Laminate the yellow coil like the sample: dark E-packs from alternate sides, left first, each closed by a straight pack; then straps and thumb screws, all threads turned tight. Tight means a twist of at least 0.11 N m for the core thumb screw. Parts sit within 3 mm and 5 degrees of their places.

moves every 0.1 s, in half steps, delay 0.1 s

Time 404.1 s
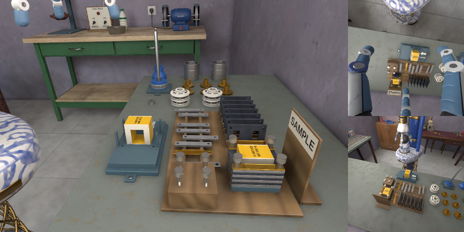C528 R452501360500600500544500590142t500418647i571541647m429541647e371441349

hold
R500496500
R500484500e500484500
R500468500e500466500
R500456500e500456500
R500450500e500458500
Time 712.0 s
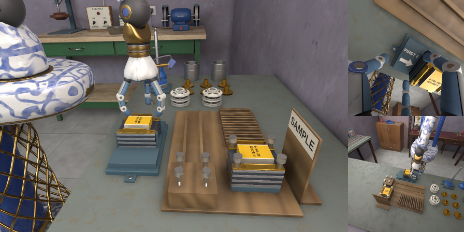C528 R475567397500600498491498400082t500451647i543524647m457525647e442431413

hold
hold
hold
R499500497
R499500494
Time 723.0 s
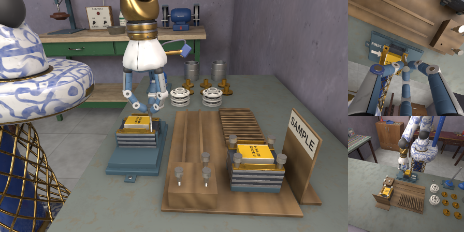C528 R483551367500600500484500401011t500486645i512507646m489507645e438428401

hold
hold
R499502502502476501500t500505497i492495495m507497496
R498506499502448501500t500504498i493496496m506497497
R498508499500418500500i494497497m505498498
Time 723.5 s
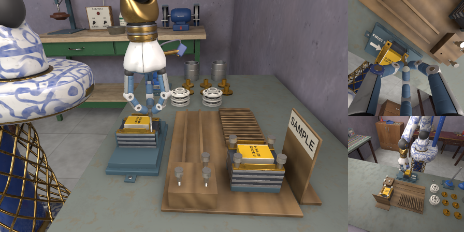C528 R482552367500600501509501400011t500486645i512507646m489507645e438428398

R499508502498396499500i495497497m504499498
R500508500501386498500t500503499
R501508498501384498500i496497498m503499499
R501510498501384498500
R500510500500384500500t500503499
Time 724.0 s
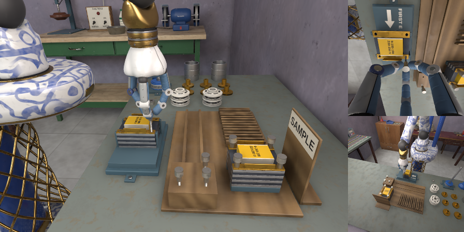C528 R483555367500600500589500455012t500486646i512507646m488507645e437428391

R502508501500382500500
R500508500501384498500i496498498
R500510500501384498500
R500510500501384498500t500502499
R502508501501382498500
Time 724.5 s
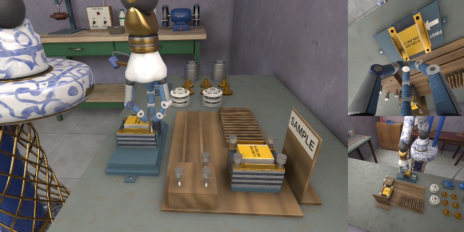C528 R483558367500600501573500569012t500486646i512507646m488507646e435430380

R499508502499384497500
R499510502499386497500
R500510500500384500500
R500508500500384500500
R497508501501388498500
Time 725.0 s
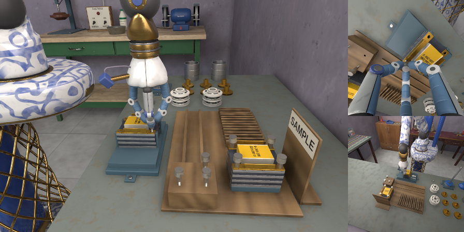C528 R483560368500600500471500596012t500486646i512507646m488507646e433433370

R498506499501408498500
R500506500500436500500
R500502500498466499500
hold
R500500500500498500500m504498498
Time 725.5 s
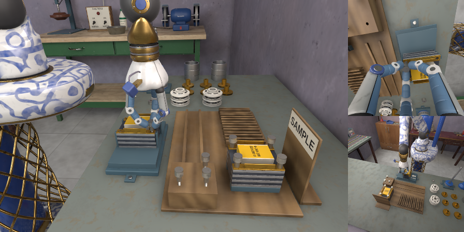C528 R483561368500600500427500568012t500486646i512508646m487507646e432435365

hold
Rt500501500i498498499m503499498
hold
R501500498500504500500
R501500498500524500500
R500500500500546500500
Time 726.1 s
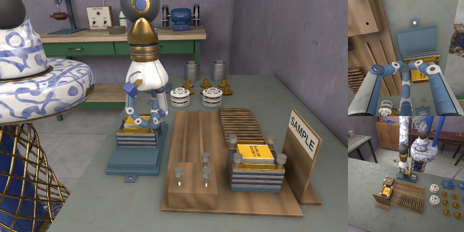C528 R483562368500600500428500569013t500486646i512508646m487508646e432435365

R500500500500576500500m504497498
R500500500500600500500t500501499i496498498
R500500500500610500500m504496498
R500500500502612501500i495499498
R501500498501612503500t500502499m503496498
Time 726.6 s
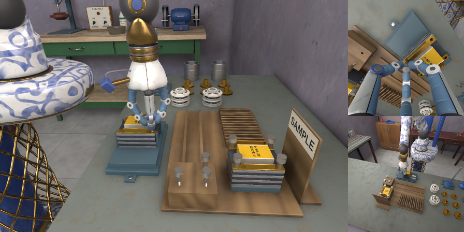C528 R482562368500600500495500600013t500486646i512507646m488508645e434433372

R501500498499612502500i495500498
R500500500499610502500
R501500498499612502500
R501500498500612500500
R500500500500610500500
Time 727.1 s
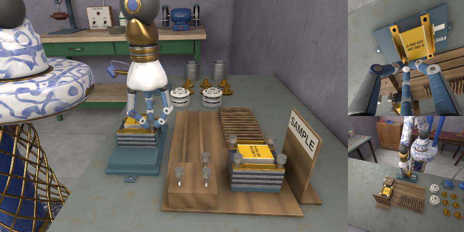C528 R483562368500600500585500552012t500486645i512507646m488508645e438432381

R500500500501612503500m502497499
R501500498501610503500
R499500497499610502500
R498500499499610502500
R500500500500612500500
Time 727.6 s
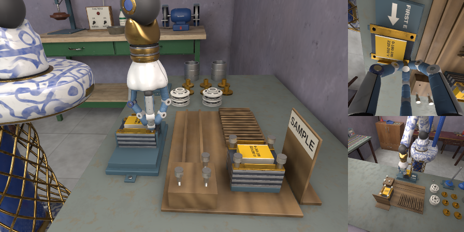C528 R483562368500600500587500451012t500485646i512507646m488507645e442432390

R500500500500612500500
R498500499499612502500
R498500499499610502500
R500500500499610502500
R500502500499612502500e519514542
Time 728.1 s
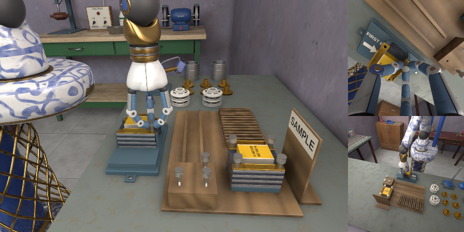C528 R483561368500600500500500400012t500485646i512507645m488506645e445433399

R500502500500612500500
R500500500500612500500
R498500499501610503500
R500502500501610503500
R500502500499610502500
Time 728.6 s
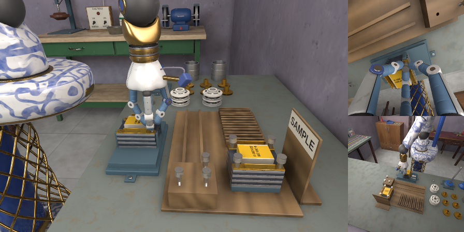C528 R482561368500600501408500461012t500485646i511508645m487506645e450438411

R500500500499606502500t500502499i498499499
R500500500499586502500t500501500i499499500m501499500
R500502500499562502500t500499500i501500500m499500500
R501502498500532500500t500498500m499500500
Rt500497500i502501500m498501500
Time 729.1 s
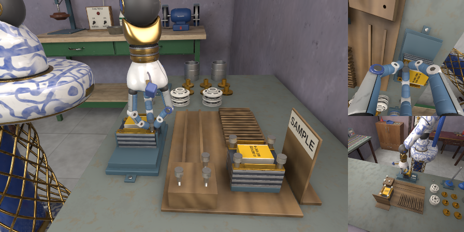C528 R483561368500600500408500539014t500485646i512508646m486507646e453442417

R498500499t500497500i502501500m498501500
hold
Rt500498500i502501500m498501500
Rt500496500i505503500m496502500
R500498500t500495501i505503501m496503501
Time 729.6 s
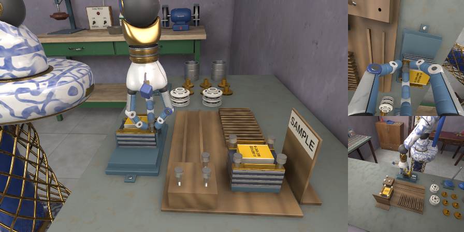C528 R482562368500600500408500540021t500481646i515510646m483509646e453442417

Ri505502501
R500498500
R501490498m499501500
R504480490500498500500
R511472471500494500500
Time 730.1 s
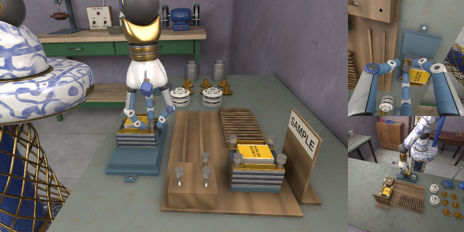C528 R483559367500600500408500539030t500477647i520512646m480511647e452441417

R521470452500490500500
R530480429500486500500
R535490413500482500500
R538498406500480500500
R538502406499482497500
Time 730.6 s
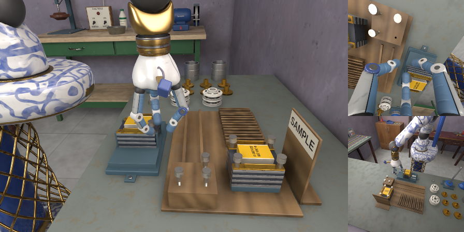C528 R490555350499600500404499527030t500477647i520512646m480512647e455444409

R535508413499484497500
R530514425498484499500
R521518447498488499500
R511518474
R504510490499498497500
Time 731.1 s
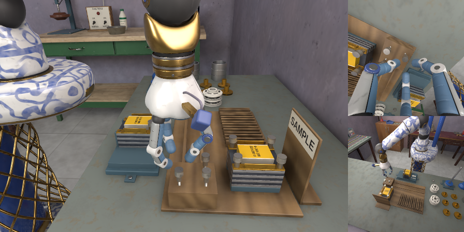C528 R497558330499600500401499514030t500477647i520512646m480512647e463456391

hold
hold
hold
hold
hold
R502508501
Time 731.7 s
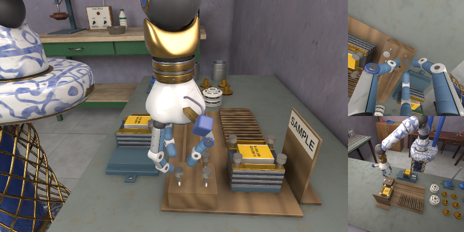C528 R498559330500600500401500513030t500477647i520512646m480512647e462456391

R502518501
R502524501
R502526501t500503500i498499500m502499500
R502520501t500509500i493496500m507496500
R502510501t500505500i497498500m504498500
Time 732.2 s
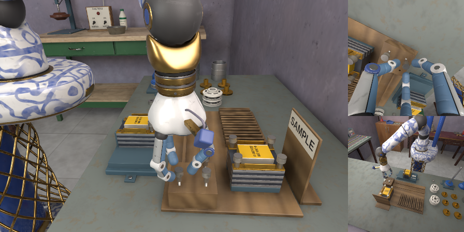C528 R498564330500600500401500513028t500478647i519511647m481511647e464458390

R500502500t500504498i494496498m506497498
Rt500502500i498499500m502499500
Rt500504500i496498500m504498500
Rt500503501
Rt500504500i496498500m504498500
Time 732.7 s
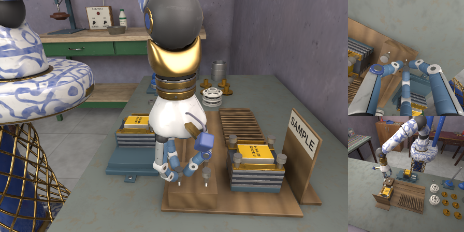C528 R498565330500600500401500513014t500486647i513508647m487508647e464459390

Rt500502499i497498498m503498498
Rt500505497i493496496m507496496
R500496500t500508495i490494493m510494493
R500488500m509494494
R500474500t500507496i491495495
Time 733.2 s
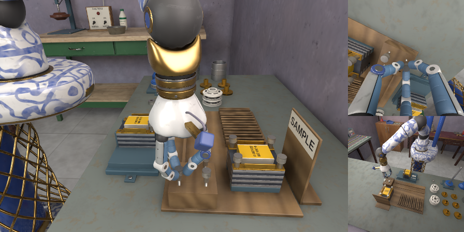C528 R498564330500600500401500513011t500487646i512507646m488507645e464458390

R499460502500498500500
R493444512500490500500m508495496e485468521
R485434524500482500500
R476432539500468500500
R467436553500456500500
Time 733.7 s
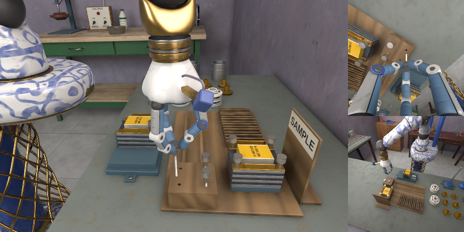C528 R495549335501600500400501499011t500487645i512506645m488507646e458447396

R459448566500448500500
R452466576501446503500
R450482584501444503500
R448494588500444500500
R445498588500444500500
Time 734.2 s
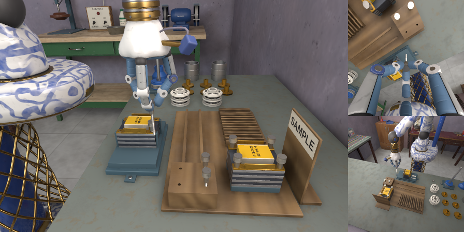C528 R483541356501600500413501451011t500487645i512506645m488507646e440430407

R444498590501444503500
R444500590501444503500
R446502587502446501500
R451508578502452501500
R461514563501460503500i490496495m508494495
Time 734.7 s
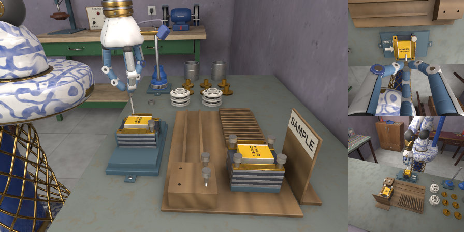C528 R469541378501600500445500417011t500487645i512506645m488507646e424421411

R476516542501472503500
R486514522502484501500
R495508508
R499502502
R500500500500500500500
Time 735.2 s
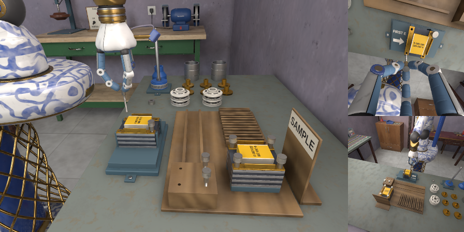C528 R464545386500600500461500408011t500487645i512507645m488507645e420419412

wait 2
R500506500
R498514499
R498516499
R498514499
R498510499
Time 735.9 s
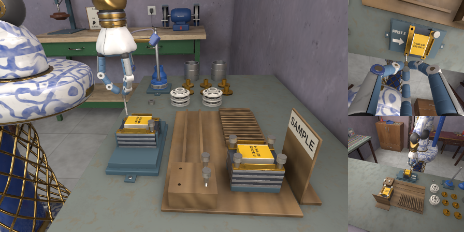C528 R464547386500600500461500408011t500487645i512507645m488507645e422420412

R500508500500496500500
R500508500501480498500
R500510500501462498500
R500508500500444500500
R501506498498438499500
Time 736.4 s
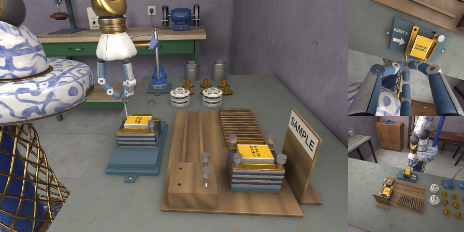C528 R464550386500600501475501403011t500487645i512507645m488507645e424421411

R501504498500462500500
R500500500500488500500
hold
hold
hold
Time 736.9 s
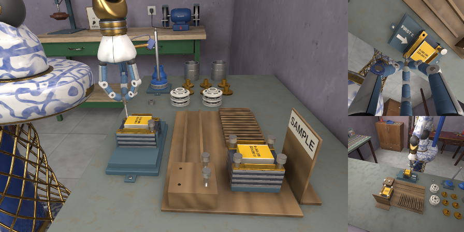C528 R464551386500600500505500400011t500487645i512507645m488507645e425421409

R500502500500476500500t500506498i491496496m507494496
R500506500501446498500t500505498i493497497m506495497
R501508498501416498500t500504498i494497497m505495497
R500508500500396500500t500504498i495498497m504496497
R500512500500388500500i496497498m505498498
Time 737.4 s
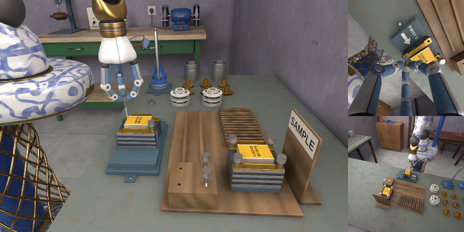C528 R464552386501600500542500409011t500487646i511507645m487506646e425421406

R500514500500382500500t500503499i498497499
R500514500500382500500m506501499
R500512500501382498500
R502510501501382498500m504499499
R500508500500384500500t500502499i496498499m502498499
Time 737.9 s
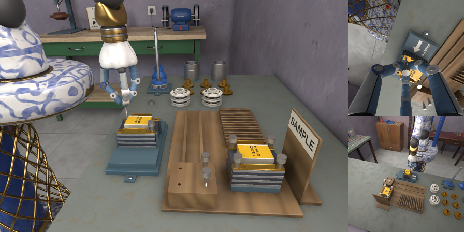C528 R464555386500600500600500507008t500488645i511506645m490506645e426422398

R500508500500386500500
R500510500501382498500
R500510500501384498500m503499499
R500508500498384499500
R502508501498384499500
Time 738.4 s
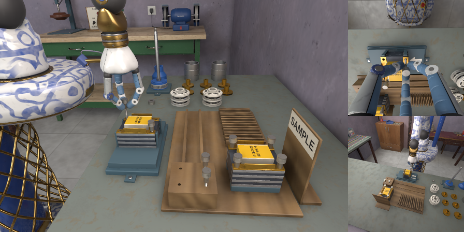C528 R464558386500600500538500592008t500488645i510506645m490505645e427423390

R500510500500384500500
R500510500501384498500
R500508500501388498500
R500506500500412500500
R500506500500434500500
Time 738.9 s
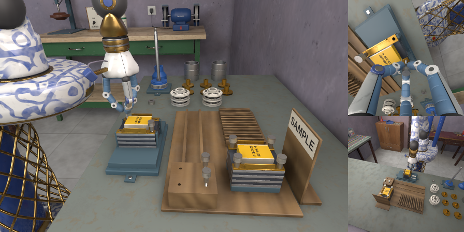C528 R464561386500600500437500578008t500488645i510506645m490506645e428426382

R500502500499466497500
hold
R498500499500500500500t500501500i498499499m502499499
Ri499499499m501499499
R500500500500500500500
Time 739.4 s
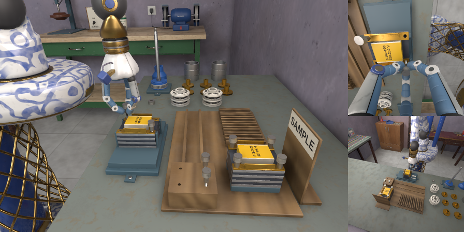C528 R464561386501600500421500562008t500488646i510506645m490506645e427426381

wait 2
Rt500501500i499500500m501500500
Rt500499500i501500500m499500500
R500498500t500498500i501501500m499501500
Rt500497500i502501500m498501500
Rt500497500i503502500m497502500
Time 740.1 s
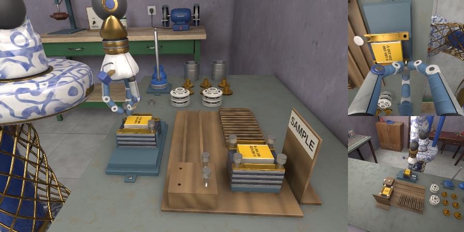C528 R464561386501600500421501562010t500486646i511506645m489506645e427426381

Rt500494500i506503500m495503500
Rt500493501i507504501m493504501
Rt500494501m494504501
Rt500496500i504503501
Rt500498500
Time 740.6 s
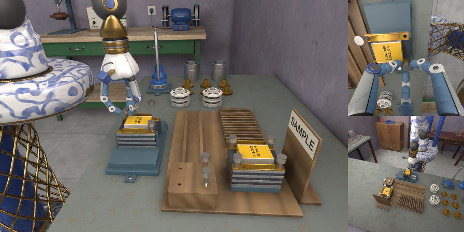C528 R464561386501600500421501562025t500479647i518510646m482510646e427426381

Rm499501500
hold
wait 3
R500500500500502500500
R500498500500518500500
R500496500500538500500
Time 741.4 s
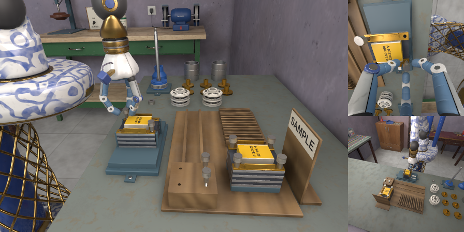C528 R464561386501600500423500564030t500477647i520512647m480512646e427426381

R500496500500564500500
R500494500501586503500
R500494500502598501500
R500494500500602500500
R500492500499604502500
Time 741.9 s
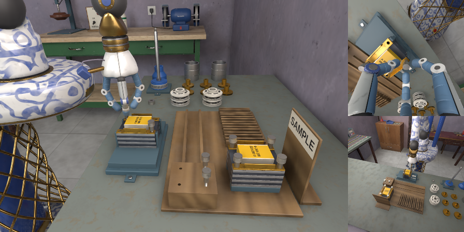C528 R464560386501600500495500600030t500477647i520512647m480512646e427424387

R500492500499606502500
R500494500500606500500e503494533
R500494500500604500500
R500494500500604500500
R500494500502604501500
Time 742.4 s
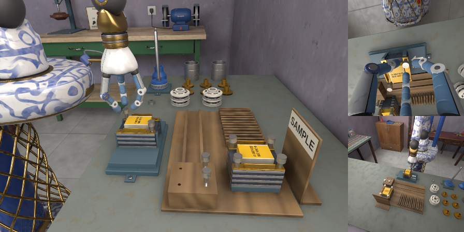C528 R464558386501600500576500565030t500477647i520512647m480512646e428423394

R500492500502604501500
R500492500499604502500
R500494500499604502500
R500494500500606500500
R498494499500602500500
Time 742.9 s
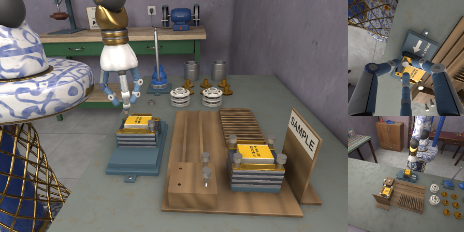C528 R464556386500600500592500460030t500477647i520512647m480512646e428422402

R498494499500592500500
R500496500500568500500
R500498500500544500500
R500498500500522500500
hold
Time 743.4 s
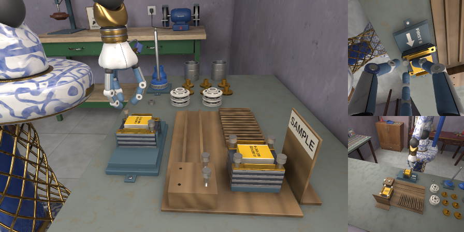C528 R464555386501600500556500417030t500477647i520512647m480512646e428422406

hold
hold
hold
R500502500500472500500i499499500
R500502500500442500500t500504499i495497498m504497499
R500502500500418500500t500502500i498499500m501499500
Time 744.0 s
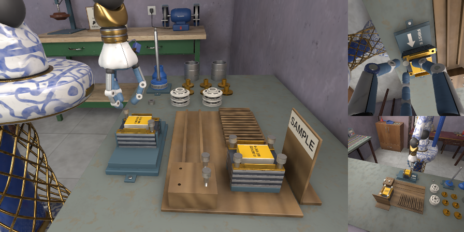C528 R464555386500600500572500431029t500477646i519511646m481511646e428422404

R500504500500404500500i498499499m502499499
R500504500500396500500t500503499i496497499m504498499
R500504500501398498500t500501500i500499500m501500500
R500504500501398498500t500504499i496497499m504498499
R501504498500396500500t500499501i502501501m499501501
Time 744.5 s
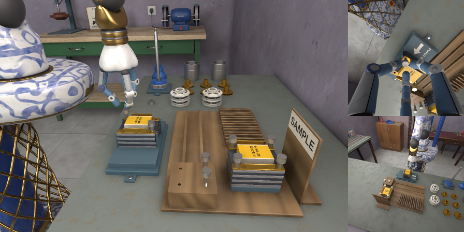C528 R464556386501600500599499510021t500481646i516509645m484509645e427422399

R500504500500396500500
R500504500500396500500
R498504499500396500500
R500504500500398500500
R500504500501398498500
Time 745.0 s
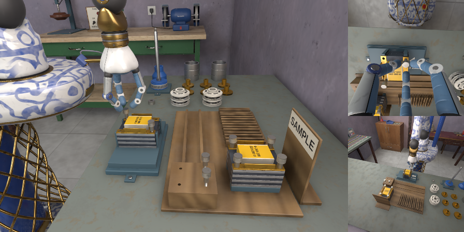C528 R464558386500600500546500589023t500480647i517509646m483510646e427423392

R500504500501396498500
R498504499500396500500e500504481
R500504500500398500500
R500504500500396500500
R500504500501396498500
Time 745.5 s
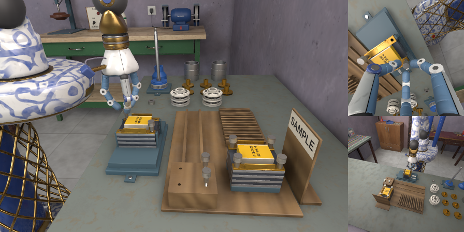C528 R464559386499600500441499581023t500480647i517510646m483510646e427424384

R500504500501398498500
R500504500500396500500
R500504500500402500500
R500504500501414498500t500503500i498499500m501499500
R500502500501446498500t500505500i496498500m503498500
